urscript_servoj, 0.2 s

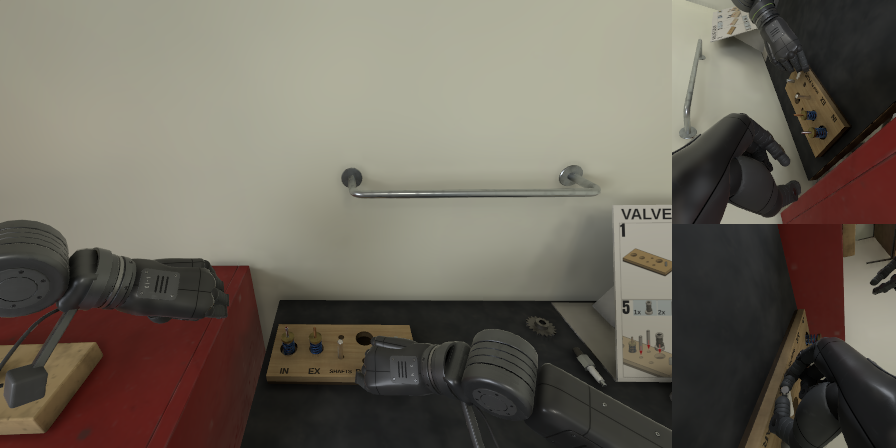R joints 64 35 -63 114 56 -54 -39, 504 -3 29, 61 11 -78, -13 99 3, 0, tips 18 35 106, 19 54 108, 6 45 63, -10 42 56, -22 42 51. L joints 92 79 -68 125 93 -55 -43, 470 264 167, 56 12 -82, -21 98 0, 9, tips 15 -30 124, 15 -64 126, 7 -44 74, -10 -40 66, -21 -39 60. Torso joints 192. Base. Head 9 20. Camera 163 15 502, 87 14 -48, 15 -99 -2
servoj([1.1172, 0.6083, -1.0957, 1.9947, 0.9769, -0.9376, -0.6811]) # right
rq_move(255) # right
set_thumb([0.018, 0.035, 0.106]) # right
set_index([0.019, 0.054, 0.108]) # right
set_middle([0.006, 0.045, 0.063]) # right
set_ring([-0.010, 0.042, 0.056]) # right
set_little([-0.022, 0.042, 0.051]) # right
servoj([1.6114, 1.3834, -1.1895, 2.1763, 1.6226, -0.9550, -0.7481]) # left
rq_move(231) # left
set_thumb([0.015, -0.030, 0.124]) # left
set_index([0.015, -0.064, 0.126]) # left
set_middle([0.007, -0.044, 0.074]) # left
set_ring([-0.010, -0.040, 0.066]) # left
set_little([-0.021, -0.039, 0.060]) # left
set_torso([0.192])
set_base([0.000, 0.000, 0.0000])
set_head([0.1484, 0.3514])

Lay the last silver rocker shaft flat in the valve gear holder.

servoj([1.1467, 0.5871, -1.0611, 1.9552, 1.0664, -0.9827, -0.6193]) # right
rq_move(254) # right
set_thumb([0.018, 0.038, 0.104]) # right
set_index([0.020, 0.050, 0.105]) # right
set_middle([0.007, 0.045, 0.063]) # right
set_ring([-0.010, 0.043, 0.056]) # right
set_little([-0.021, 0.042, 0.051]) # right
set_index([0.015, -0.065, 0.125]) # left
set_middle([0.007, -0.043, 0.074]) # left
